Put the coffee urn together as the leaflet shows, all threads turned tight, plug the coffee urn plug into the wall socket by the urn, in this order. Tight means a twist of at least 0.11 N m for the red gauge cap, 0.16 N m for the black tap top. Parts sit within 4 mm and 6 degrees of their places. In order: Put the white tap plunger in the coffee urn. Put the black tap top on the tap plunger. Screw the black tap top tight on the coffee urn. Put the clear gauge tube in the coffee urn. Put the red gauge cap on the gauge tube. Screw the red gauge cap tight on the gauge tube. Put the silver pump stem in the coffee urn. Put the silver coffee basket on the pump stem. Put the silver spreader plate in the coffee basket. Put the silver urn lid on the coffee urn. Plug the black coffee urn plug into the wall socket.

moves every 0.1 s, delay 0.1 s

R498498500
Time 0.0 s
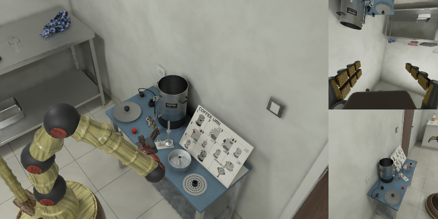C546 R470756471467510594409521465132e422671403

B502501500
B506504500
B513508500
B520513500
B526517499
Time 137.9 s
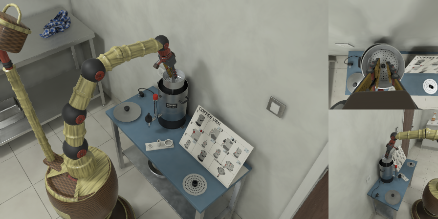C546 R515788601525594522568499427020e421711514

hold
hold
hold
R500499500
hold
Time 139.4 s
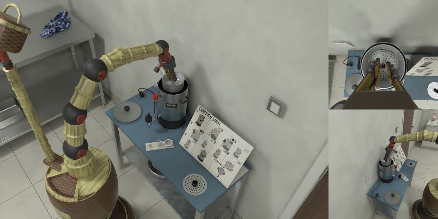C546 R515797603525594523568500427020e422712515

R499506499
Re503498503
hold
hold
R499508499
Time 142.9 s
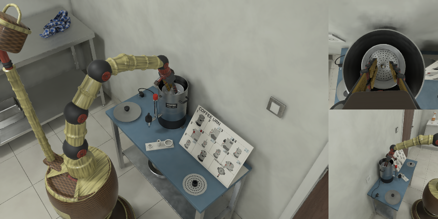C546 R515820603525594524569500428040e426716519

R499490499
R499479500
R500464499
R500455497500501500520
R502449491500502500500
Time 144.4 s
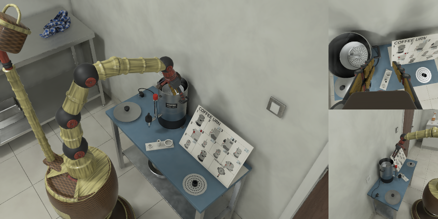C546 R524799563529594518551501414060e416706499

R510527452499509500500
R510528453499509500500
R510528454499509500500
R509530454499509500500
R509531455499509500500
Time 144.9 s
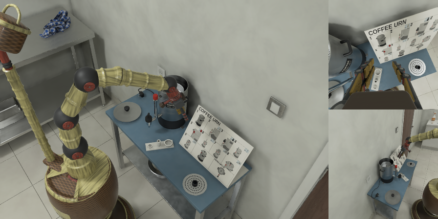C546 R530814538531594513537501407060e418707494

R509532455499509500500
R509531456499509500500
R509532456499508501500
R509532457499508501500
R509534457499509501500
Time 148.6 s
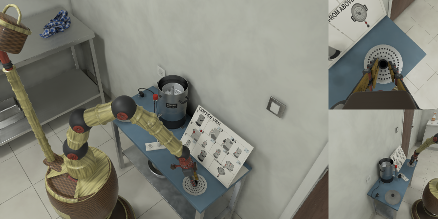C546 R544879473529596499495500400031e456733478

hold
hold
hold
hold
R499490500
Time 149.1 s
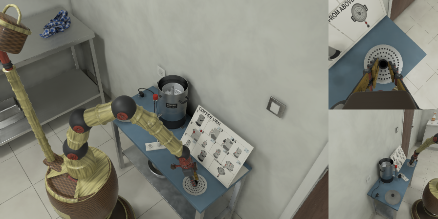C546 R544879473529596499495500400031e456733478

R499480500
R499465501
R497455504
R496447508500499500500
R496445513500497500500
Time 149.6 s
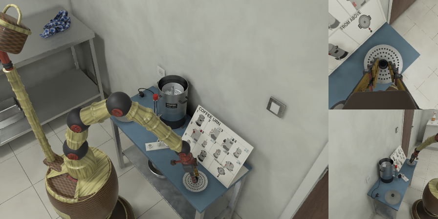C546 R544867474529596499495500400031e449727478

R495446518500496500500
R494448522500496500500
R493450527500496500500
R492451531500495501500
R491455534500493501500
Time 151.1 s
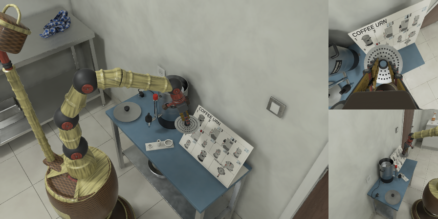C546 R532805528528596508531499405031e417706491

R486479551501490500500
R487481552501490500500
R487482552501490500500
R486484553500490500500
R486487553501490500500
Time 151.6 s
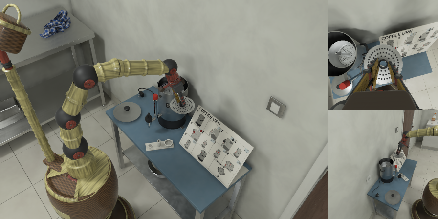C546 R526794555526596513547499412031e416706497

R486489554501490500500
R486491553501491500500
R485494553501491500500
R486498553501491500500
R487504550501492500500
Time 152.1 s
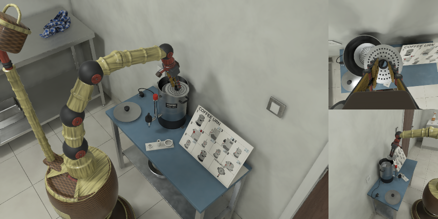C546 R519790583523596517561499421031e420709507

R488510544501493500500
R492514529501495500500
R495514515
R498508504501499500500
R499502499
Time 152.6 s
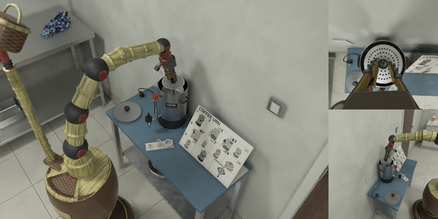C546 R514796603521596519569500427031e424713517

hold
hold
hold
hold
hold
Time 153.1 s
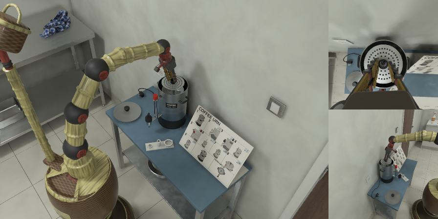C546 R514797603521596520569500428031e424713517

R500498498
hold
hold
hold
R499505499
R499513499
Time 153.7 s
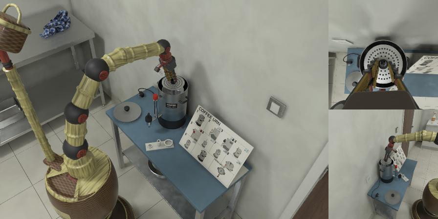C546 R514797602521596520569500428031e424713517

R499520499
R499521499
R499519499
R499515499
R499513499
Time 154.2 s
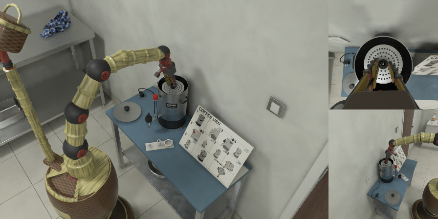C546 R514808602521596520569500428031e425715518

R499512499
R499507499
hold
hold
R499499499500500500517
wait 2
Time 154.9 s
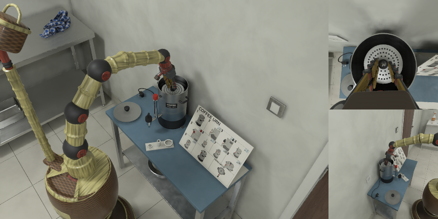C546 R514812602521596520569500428031e426715519

hold
hold
hold
hold
hold
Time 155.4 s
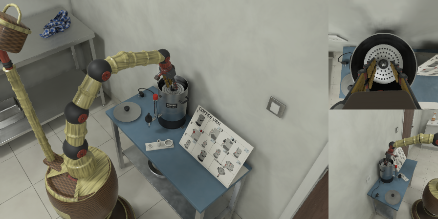C546 R514812602521596520569500428048e426716519

hold
R500498499
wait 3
R499489499
R499478499500500500520
R495463500
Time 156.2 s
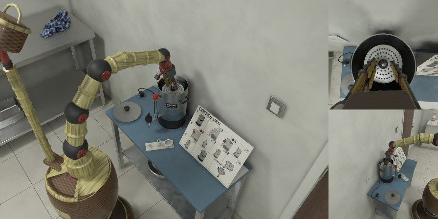C546 R514810602521596520569500428048e426715519

R488456501500499500500
R473458504501496499500
R458470506501494499500
R448484508501493499500
R445494509501492499500
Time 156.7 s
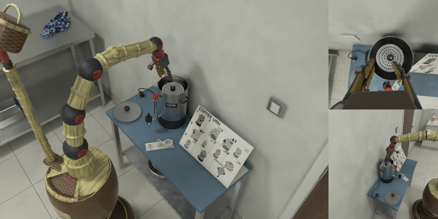C546 R501792605521595522573500432063e417710514

R445505509501491500500
R446511509501491500500
R448517508501491500500
R449522507501491500500
R452527507501491500500
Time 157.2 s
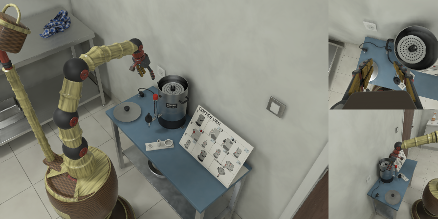C546 R473797610519594527583499444068e404705507

R455531506501491500500
R459536506501492501500
R462539505501493501500
R466543505501493501500
R469546504501494501500
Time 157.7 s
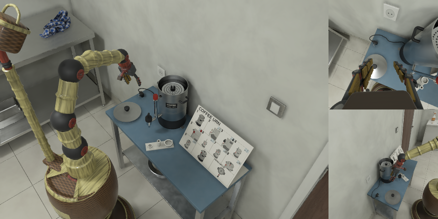C546 R451816614516594530590499456068e399706506

R473549503500495501500
R477550502500495501500
R483552502500496501500
R487553501500497501500
R491553499
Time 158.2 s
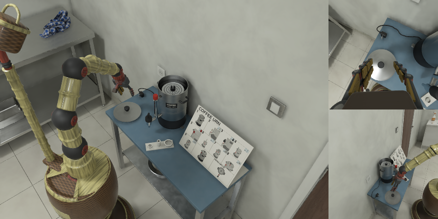C546 R439842617513594531593499464068e400711516

R494549499501498500500
R497538499
R499526499
R500512499
hold
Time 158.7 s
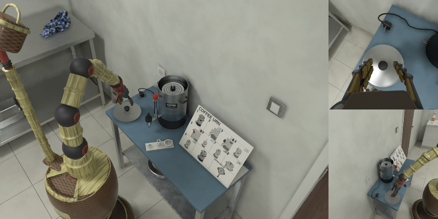C546 R436863617512594532594500466068e403719528

hold
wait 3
R501499499
hold
R501498498
hold
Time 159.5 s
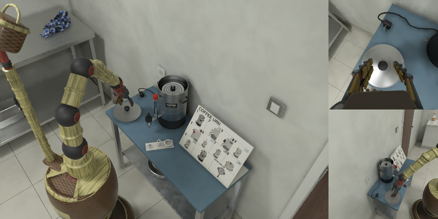C546 R436864617512594532594500466068e404720529

hold
hold
R499507499
R498515499
R498519499
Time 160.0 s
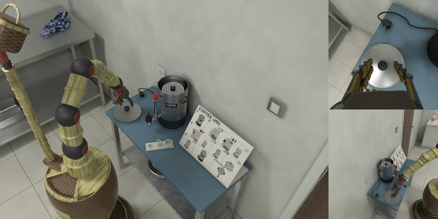C546 R436866617512594532594500466068e404721529

R499517499500500500485
R499515498
R500512498
R500507498
R500502499
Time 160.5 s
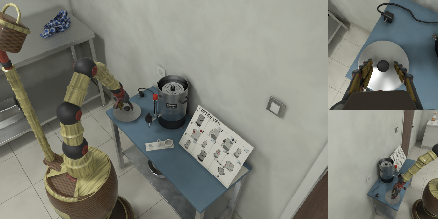C546 R436875617512594531594500466068e405725535

hold
hold
hold
hold
R501498499501500500460
R500498499501500500460
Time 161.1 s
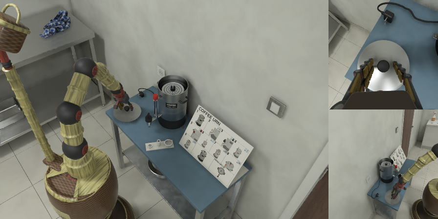C546 R435875617512594532594500466060e406726535

R500498498500500500460
R500498499500500500460
R500499499500500500490
R500499499500500500490
R500499499500500500490
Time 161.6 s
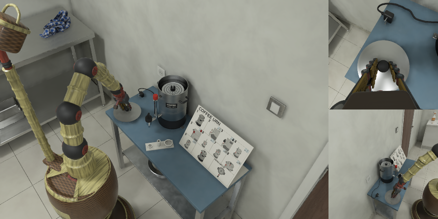C546 R435875617512594532594500466036e406726535

hold
hold
hold
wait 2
R501489499
R501478498
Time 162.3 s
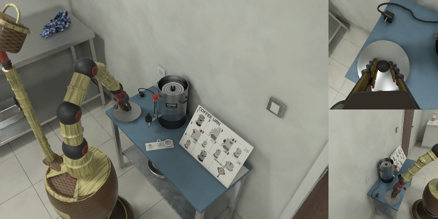C546 R435875617512594532594500466036e406726535

R501461499
R501449498
R503441499500501500500
R505440499
R507440499500501500500
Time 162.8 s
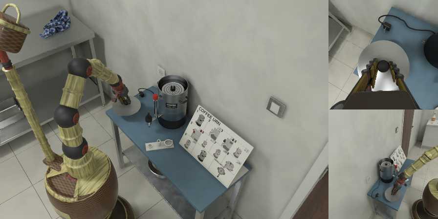C546 R436856616512594532594500465036e402717524

R509439499500502500500
R511439498500502500500
R513440498500502500500
R516441497500503500500
R518442497500504500500
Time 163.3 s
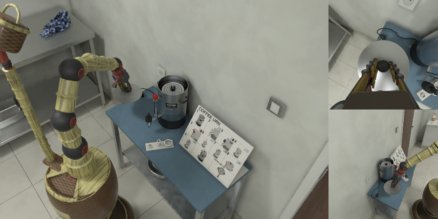C546 R440826616513594531593500463036e398708509

R522443496501505500500
R526445495501505499500
R531448494500506499500
R536451494500507500500
R541456493500507500500
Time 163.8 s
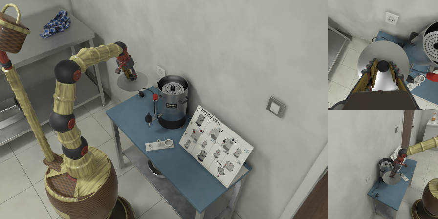C546 R452798613515594530589500455036e397704502

R546461492500508499500
R550469491500509499500
R553476490501510499500
R556484490501509499500
R557492489500509499500
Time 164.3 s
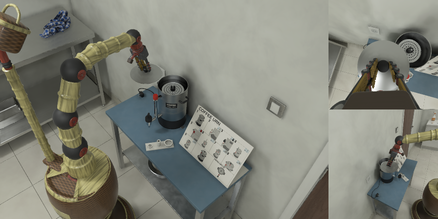C546 R476781610519594528582500442036e403704505

R557501489500509499500
R556508490500509499500
R552514490500508499500
R546519491501507499500
R532520493501505499500
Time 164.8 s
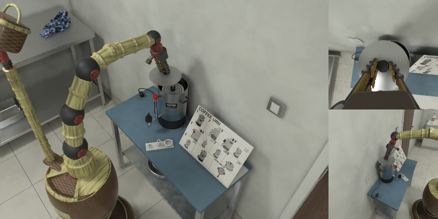C546 R505783605523594524572500431036e416709512

R518517496
R506508498
R500501499
hold
R499498499
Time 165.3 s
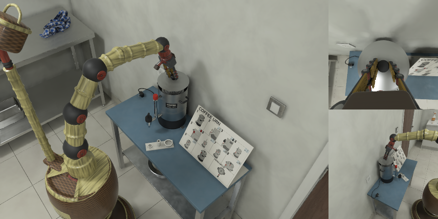C546 R515791603525594524569500427036e422711515

hold
hold
hold
R498498499
hold
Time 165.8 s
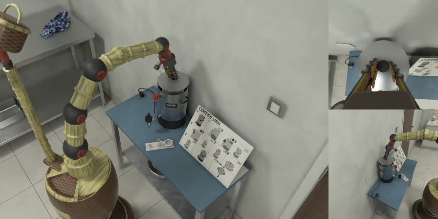C546 R515791603525594524569500427036e422711515

hold
hold
R499503499
R499508499
R499512499
R499511499
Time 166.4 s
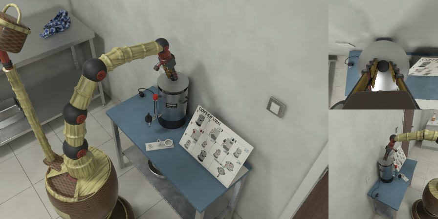C546 R515793603525594524569500427036e422712515

R499512499
R499510499
R499506498
hold
hold
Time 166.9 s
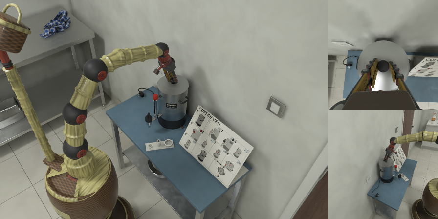C546 R515799603525594524569500427036e422712515

hold
R500501499500500500522
hold
hold
R500501499
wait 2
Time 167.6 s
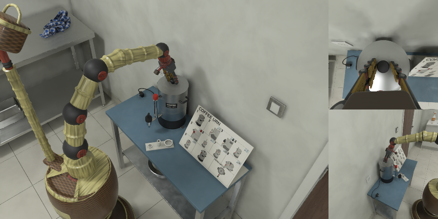C546 R515800603525594524569500427049e423713516

hold
hold
hold
hold
R499489499
R497480501499498499517
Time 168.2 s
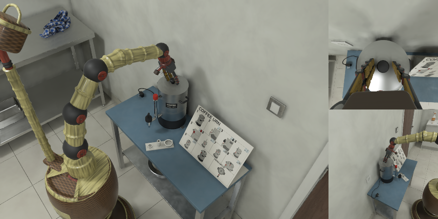C546 R515800603525594524569500427058e423713515

R490471508498491498500
R480472517495482496500
R471483528494474494500
R464500534493468492500
R462513536492464491500
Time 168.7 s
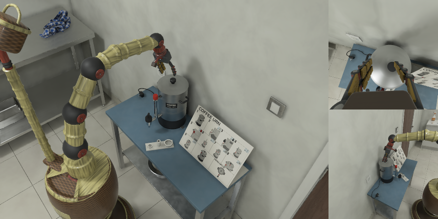C546 R506789612524594524586490451075e419711517

R462518535491462491500
R465522533491461490500
R467525531491460490500
R469527528491460490500
R470528527491460489500
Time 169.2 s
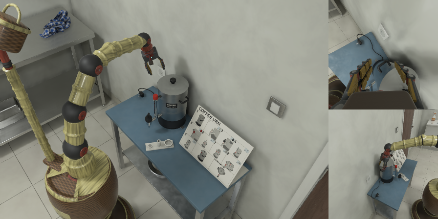C546 R488801630524594525593471521075e415714525

R472530526491460489500
R473532525490460490500
R474533524489460490500
R475535523489460490500
R476537522489460490500
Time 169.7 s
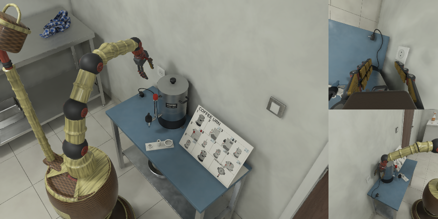C546 R473818644524594524547467582075e413719536

R477540521489460491500
R478543519489462491500
R481545517490464492500
R483547515491466492500
R486548512491469493500
